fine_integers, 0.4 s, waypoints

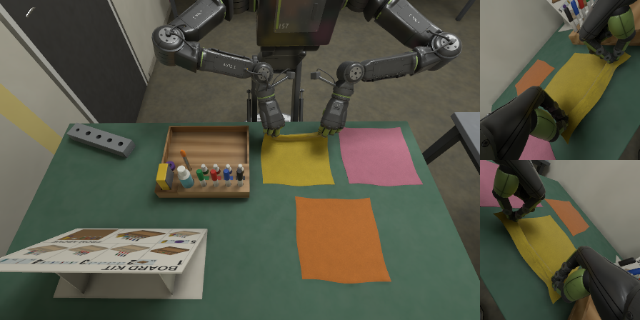R 411 -81 52, 0 0 -100, 93 38 0, 0, tips 15 35 123, 22 41 122, 6 44 123, -10 43 56, -22 42 51. L 416 95 54, 0 0 -100, -93 37 0, 0, tips 16 -36 123, 22 -43 123, 6 -45 124, -10 -43 56, -22 -41 51. Base. Camera 952 -188 760, -51 -2 -86, 0 100 -2
41139,-8111,5218,17507,26079,-82,0,1484,3458,12294,2161,4135,12232,629,4351,12341,-1037,4263,5595,-2194,4174,5098,41570,9489,5362,-17647,25972,-54,0,1617,-3567,12284,2163,-4342,12321,565,-4471,12448,-1003,-4319,5588,-2174,-4140,5081,0,0,0

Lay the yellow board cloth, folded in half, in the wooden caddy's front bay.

41592,-8114,5541,17575,26179,-176,0,1820,5773,11343,1892,3399,11895,422,3490,11789,-1059,4295,5576,-2133,4092,5127,41967,9423,5695,-17699,26049,92,0,1844,-5913,11295,1885,-3333,11830,452,-3355,11733,-1019,-4347,5572,-2102,-4056,5150,-7,6,1
